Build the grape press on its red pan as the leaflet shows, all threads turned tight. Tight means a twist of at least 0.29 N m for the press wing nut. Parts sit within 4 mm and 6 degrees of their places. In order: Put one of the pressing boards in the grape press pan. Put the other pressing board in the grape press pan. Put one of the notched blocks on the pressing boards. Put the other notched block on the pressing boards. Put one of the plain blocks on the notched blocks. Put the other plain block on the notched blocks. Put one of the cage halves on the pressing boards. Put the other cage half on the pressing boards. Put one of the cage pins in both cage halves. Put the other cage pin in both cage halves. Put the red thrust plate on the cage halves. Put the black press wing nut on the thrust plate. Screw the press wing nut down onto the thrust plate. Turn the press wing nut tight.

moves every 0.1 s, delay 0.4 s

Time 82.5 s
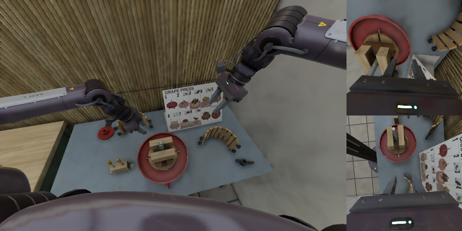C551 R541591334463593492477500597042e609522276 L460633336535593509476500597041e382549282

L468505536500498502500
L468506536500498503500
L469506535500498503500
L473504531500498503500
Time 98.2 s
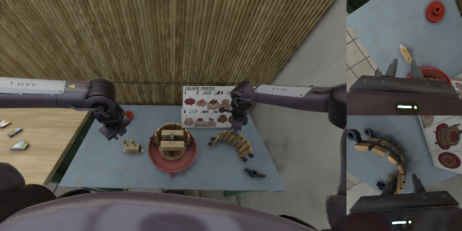C551 R593656342523597489544500590042e600547292 L435627322479597515559501581036e388530286

Re498501503
hold
R499499499500500500460
hold
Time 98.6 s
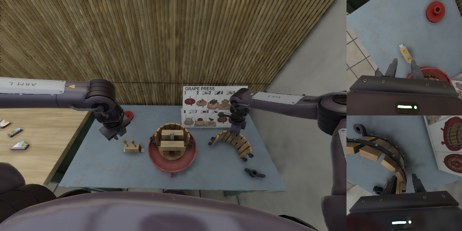C551 R595662341523597489544500590042e600552292 L435627322479597515559501581036e388530286

R500499499
hold
hold
hold
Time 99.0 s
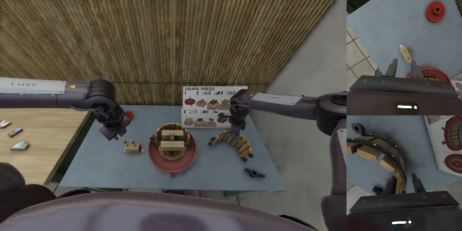C551 R595663341523597489544500590042e600552292 L435627322479597515559501581036e388530286

hold
hold
R500491499500501500500
R499483498500503500500
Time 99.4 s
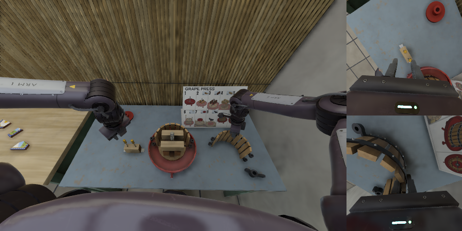C551 R595663341523597489544500590013e600552292 L435627322479597515559501581036e388530286

R496479496500508500500
R493479494500513500500
R492480492500516500500
R490482490500518501500
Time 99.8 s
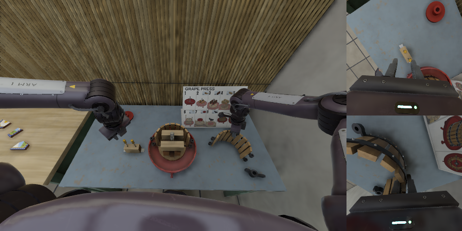C551 R595661341523597489545500589013e600551292 L435627322479597515559501581036e388530286

R489483488500518501500
R489484488499518500500e499493500
R487486487499518500500e497490501
R486486486500518500500e501491498
